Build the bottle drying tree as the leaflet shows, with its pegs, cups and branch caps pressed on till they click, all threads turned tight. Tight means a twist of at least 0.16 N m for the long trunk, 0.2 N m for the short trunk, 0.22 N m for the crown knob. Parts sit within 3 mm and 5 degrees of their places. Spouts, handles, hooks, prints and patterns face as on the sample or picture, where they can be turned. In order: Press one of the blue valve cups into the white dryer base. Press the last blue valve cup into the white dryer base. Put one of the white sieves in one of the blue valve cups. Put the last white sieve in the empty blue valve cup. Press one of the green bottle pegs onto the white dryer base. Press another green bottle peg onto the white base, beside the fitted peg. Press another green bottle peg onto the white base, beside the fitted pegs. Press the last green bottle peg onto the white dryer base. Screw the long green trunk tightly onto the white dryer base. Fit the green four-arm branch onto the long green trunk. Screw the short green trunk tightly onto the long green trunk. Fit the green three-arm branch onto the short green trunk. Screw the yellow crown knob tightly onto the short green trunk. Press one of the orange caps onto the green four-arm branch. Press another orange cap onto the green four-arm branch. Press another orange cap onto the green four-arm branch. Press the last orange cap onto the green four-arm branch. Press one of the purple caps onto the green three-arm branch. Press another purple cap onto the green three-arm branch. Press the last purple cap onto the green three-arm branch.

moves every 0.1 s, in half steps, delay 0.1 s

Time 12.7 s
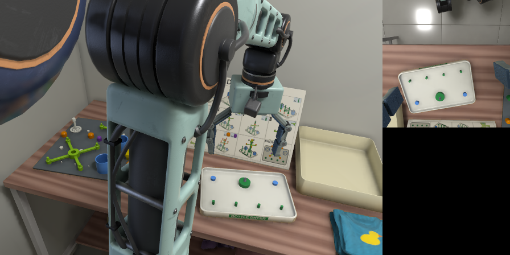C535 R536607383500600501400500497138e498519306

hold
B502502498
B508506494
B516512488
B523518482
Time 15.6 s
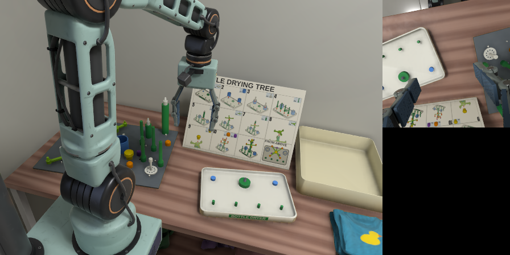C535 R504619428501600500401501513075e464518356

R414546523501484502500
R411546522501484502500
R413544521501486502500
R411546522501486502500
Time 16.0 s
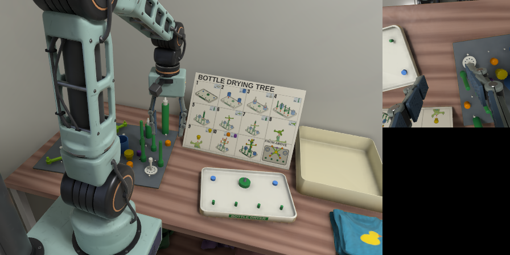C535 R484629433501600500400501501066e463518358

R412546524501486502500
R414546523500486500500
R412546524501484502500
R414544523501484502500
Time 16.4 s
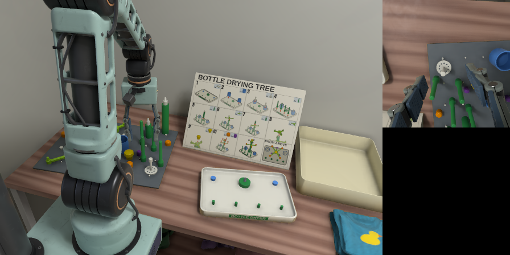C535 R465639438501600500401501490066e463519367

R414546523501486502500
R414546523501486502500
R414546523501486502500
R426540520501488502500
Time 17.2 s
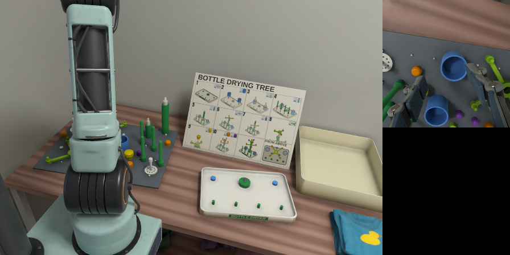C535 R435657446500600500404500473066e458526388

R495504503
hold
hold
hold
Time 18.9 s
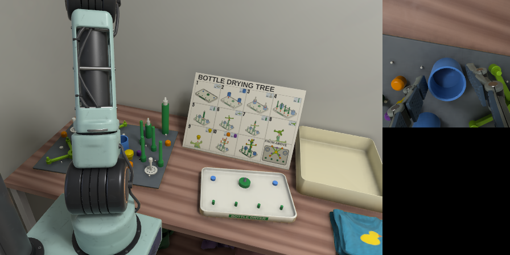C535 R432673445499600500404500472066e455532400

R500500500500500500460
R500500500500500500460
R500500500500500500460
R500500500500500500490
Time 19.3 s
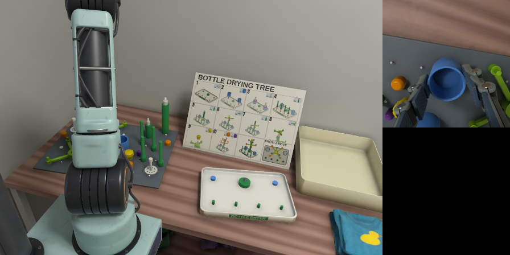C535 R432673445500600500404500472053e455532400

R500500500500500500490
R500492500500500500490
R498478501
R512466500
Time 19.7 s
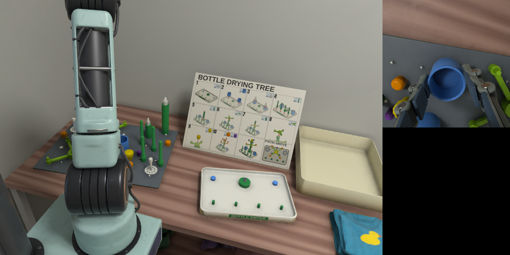C535 R432671445500600500404500472053e455531398

R532462500500496500500
R555458498499492498500
R572450499499490498500
R582442498498490501500
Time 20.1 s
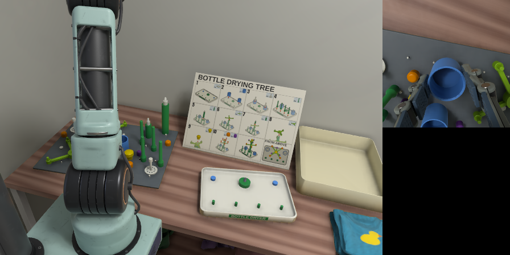C535 R441662445500600500405500468053e461526389

R586438496498490501500
R590436495499488498500
R590438495499488498500
R591444497499488498500
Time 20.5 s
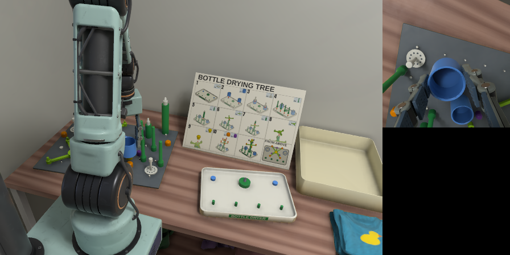C535 R460649444500600500408500460053e466522377

R592454499500488500500
R598470498499488498500
R603488497499486498500
R609502496499486498500
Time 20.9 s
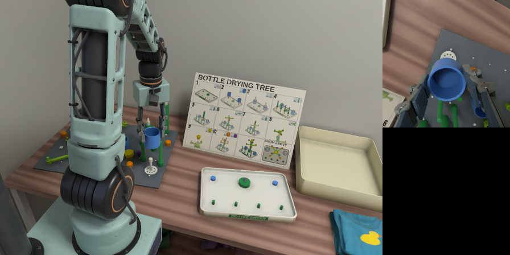C535 R482640444500600500413500451053e469521373

R606512495500486500500
R606520495502486499500
R609522496501486497500
R606522495499486498500
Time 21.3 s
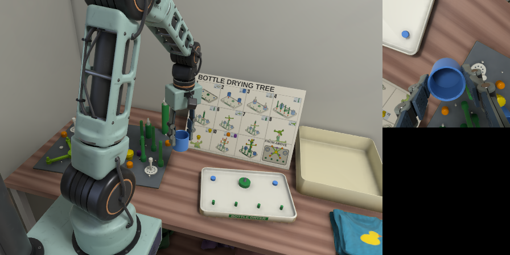C535 R506643443499600500418499442053e478523378

R606522495499486498500
R609520496501486497500
R609520496502486499500
R609520496502486499500
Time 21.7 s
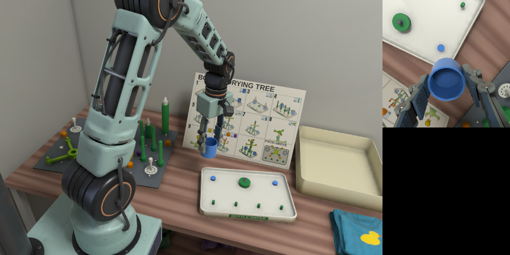C535 R530647442500600499425499434053e490529384

R605522496501486497500
R605522496501486497500
R607522497499486498500
R600520497500488500500
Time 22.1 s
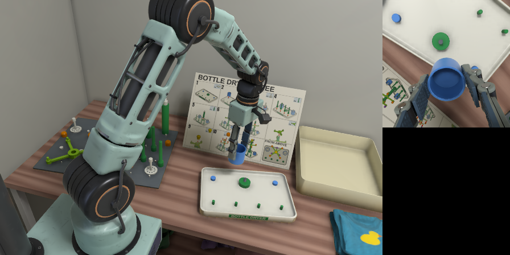C535 R553652441499600500433499426053e504537389

R590520498502488499500
R569520499501490497500
R550520498501494497500
R532516500
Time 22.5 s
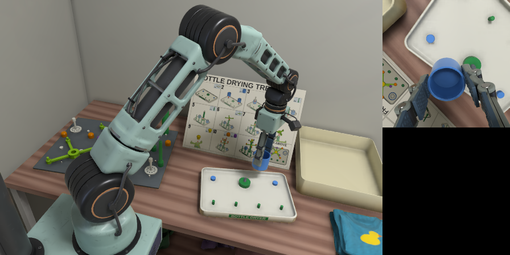C535 R571657440499600499439499421053e514546391

hold
hold
R498498501500498500500
R500500500
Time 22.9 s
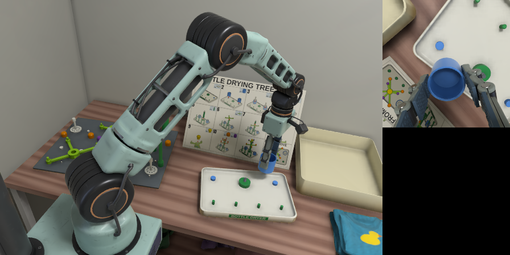C535 R574658440500600500440500420053e515547391

R500500500500500500500
R508506493
R527518482
R537526476
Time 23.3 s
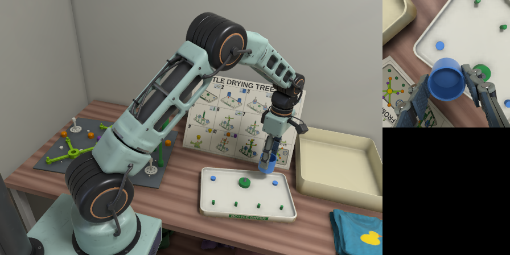C535 R576659439500600500440500420053e517548390

R535528477
R527526482
R518528487
R510524494
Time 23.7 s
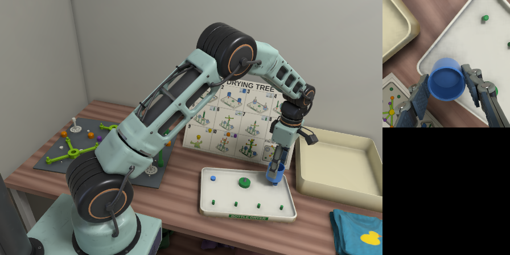C535 R583665435500600500440500420053e522552390

R503520498
R502514499
R500514500
R500516500
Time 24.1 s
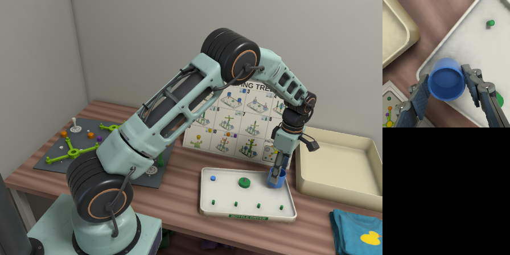C535 R584669434500600500440500420053e523554390

R500518500
R500524500
R500532500
R498536501
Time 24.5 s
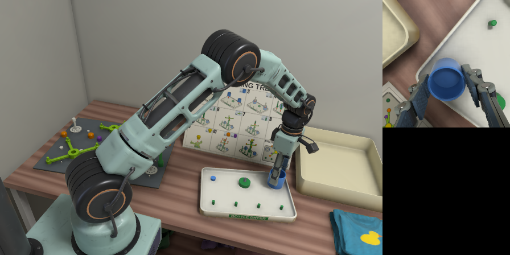C535 R584670434500600501440501420053e524555390

R498536501
hold
hold
hold
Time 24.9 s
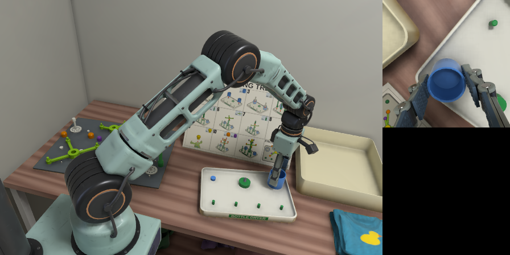C535 R584671434501600500440501420053e524555391

R500514500
R500500500
R499496498
hold
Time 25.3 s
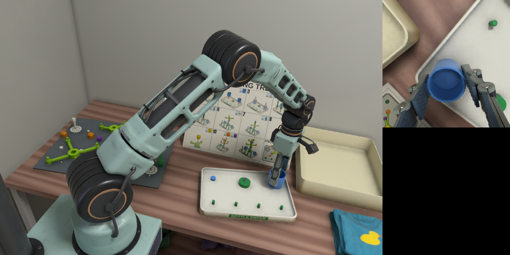C535 R584671434500600500440500420053e523555390

R500498500
hold
R500498500
R500494500
R500492500
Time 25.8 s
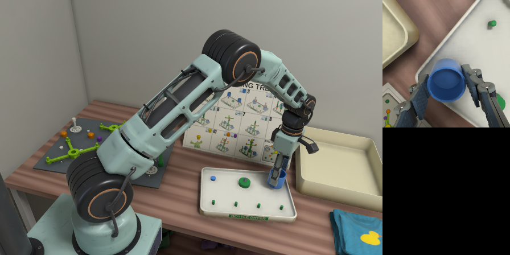C535 R584670434500600500440500420053e523554390

R500500500
R500510500
R500512500
hold
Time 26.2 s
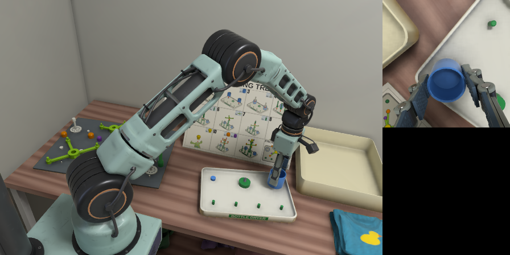C535 R584671434500600500440500420053e524555390

hold
R500502500498500501510
hold
hold
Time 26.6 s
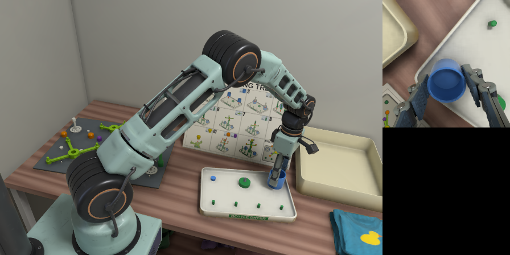C535 R584671434500600499440499420063e524555391

hold
R500494500
R498466501
R498440501
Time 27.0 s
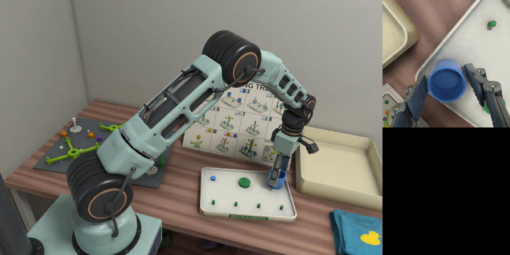C535 R584668434500600499440500420063e523554390

R498456501
hold
R500502500
R500500500
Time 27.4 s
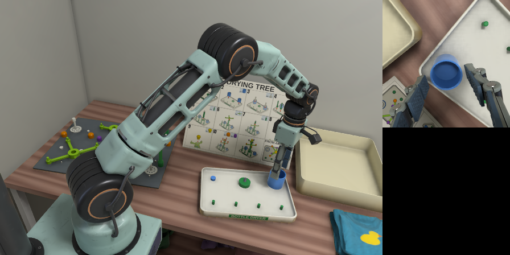C535 R583662434500600499440499420063e521551389

R500500500502500499479
hold
hold
hold
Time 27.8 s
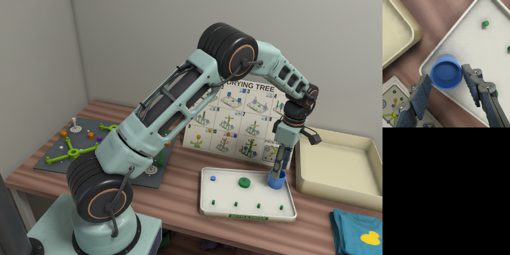C535 R583662434500600500440500420042e521551389

hold
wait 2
R500508500
R500518500
R500522500
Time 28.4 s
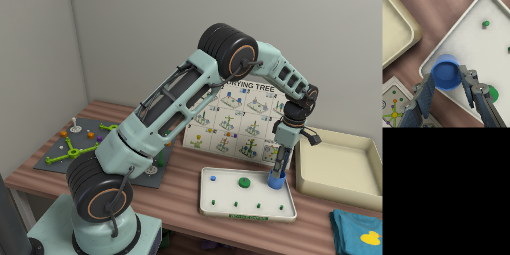C535 R583664434500600500440500420042e521551389

R500526500
R500532500
R500538500
R500540500
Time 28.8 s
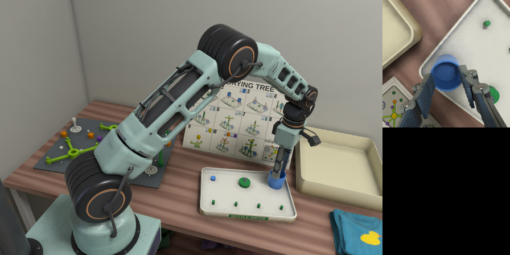C535 R583664434501600501440501420043e522552389

hold
hold
R499514498498500501503
R499494498
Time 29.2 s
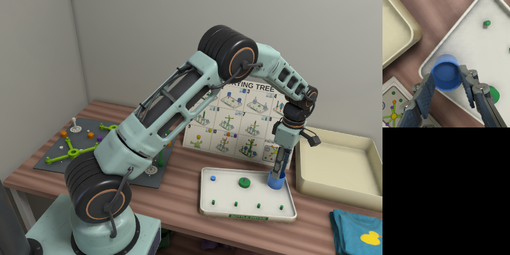C535 R583664434500600500440500420045e522552389

R499490498
R500490500
hold
hold
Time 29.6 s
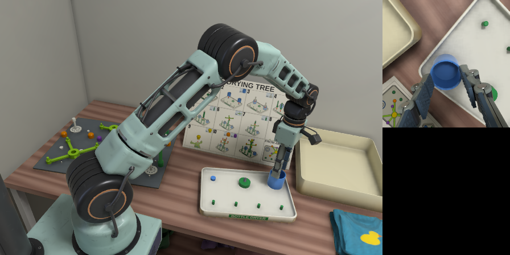C535 R583662434500600500440500420046e521551389

R500500500
hold
hold
R500500500500500500518
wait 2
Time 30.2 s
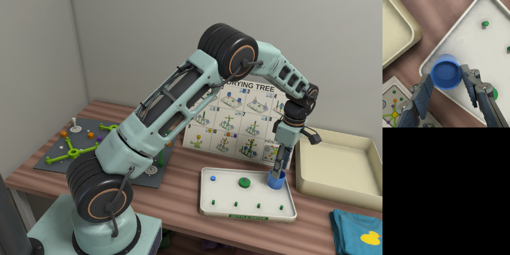C535 R583662434500600500440500420059e521551389

hold
hold
hold
R500514500
R500534500
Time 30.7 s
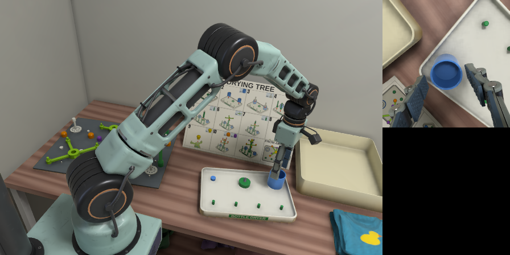C535 R583663434500600500440500420064e522552389

R499542498
R500532500
R500516500
R500508500
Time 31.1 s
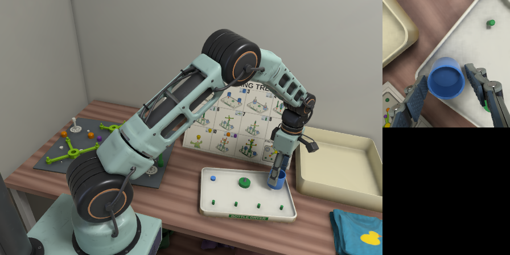C535 R583670434500600500440500420064e523555390

R500502500
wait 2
R500500500500500500460
R500500500500500500460
R500500500500500500460
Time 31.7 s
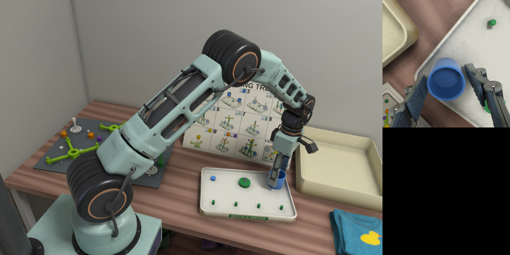C535 R583671434500600500440500420061e524555390

R500500500500500500460
R500500500500500500490
R500500500500500500490
R499498498500500500490
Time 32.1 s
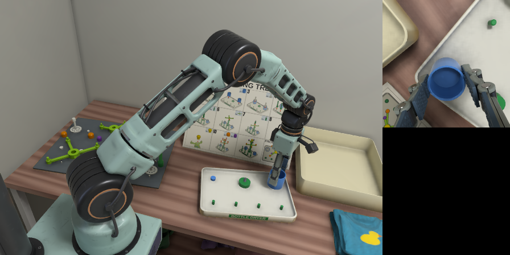C535 R583671434500600500440500420053e524555390

hold
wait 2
R499496498500500500513
hold
hold
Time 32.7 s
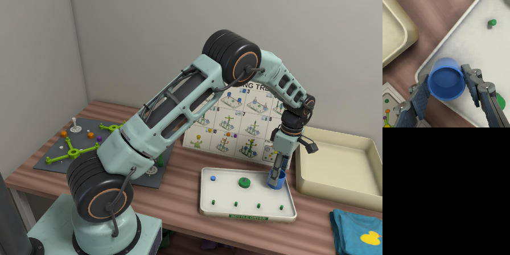C535 R583670434500600500440500420058e523554390

hold
R501488502
R501464502
R489444504500502500500
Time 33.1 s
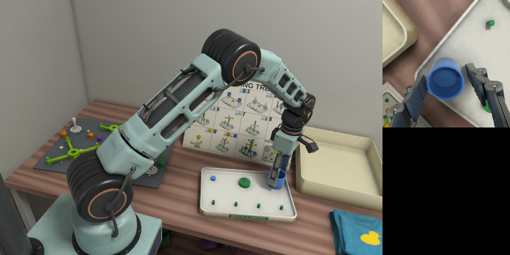C535 R583668434500600500440500420066e522553389

R466434509500506500500
R438442518500508500500
R417460524500512500500
R404476527500516500500
